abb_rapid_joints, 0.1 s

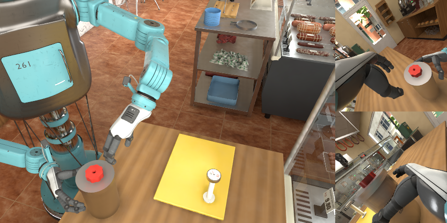R joints 18 17 -47 83 96 26 17, 543 -37 117, 58 81 -4, 81 -58 0, 96, tips 16 -22 118, 21 114 119, 4 115 120. L joints 84 26 -75 63 108 -56 -34, 600 64 267, -3 -23 -97, -44 88 -19, 61, tips 15 -9 125, 23 -85 126, 6 -84 126. Torso joints 363. Base. Camera 1025 -96 799, -60 45 -67, 60 80 1
T_ROB_R: MoveAbsJ [18.1,17.1,-47.4,83.4,95.8,26.2,16.8], vmax, fine, tool0;
T_ROB_R: g_MoveTo 96.0;
T_ROB_R: Set_thumb [15.8,-21.7,117.8];
T_ROB_R: Set_index [21.1,114.5,119.0];
T_ROB_R: Set_middle [3.6,115.2,120.4];
T_ROB_L: MoveAbsJ [84.5,25.7,-75.2,63.3,108.3,-56.3,-34.1], vmax, fine, tool0;
T_ROB_L: g_MoveTo 60.8;
T_ROB_L: Set_thumb [15.1,-8.7,124.6];
T_ROB_L: Set_index [23.5,-84.8,125.6];
T_ROB_L: Set_middle [6.5,-84.2,125.7];
Set_torso [363.2];
Set_base [0.0,0.0,0.0];

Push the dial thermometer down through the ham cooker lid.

T_ROB_R: MoveAbsJ [13.7,22.9,-46.0,90.5,96.4,26.2,17.2], vmax, fine, tool0;
T_ROB_R: Set_thumb [16.2,-21.0,117.8];
T_ROB_R: Set_index [21.2,114.3,119.0];
T_ROB_R: Set_middle [3.7,115.3,120.3];
T_ROB_L: MoveAbsJ [83.7,32.4,-75.9,67.7,107.8,-48.2,-22.8], vmax, fine, tool0;
T_ROB_L: g_MoveTo 61.2;
T_ROB_L: Set_thumb [14.9,-8.8,124.6];
T_ROB_L: Set_index [23.3,-85.2,125.6];
T_ROB_L: Set_middle [6.5,-84.3,125.8];
Set_torso [361.1];
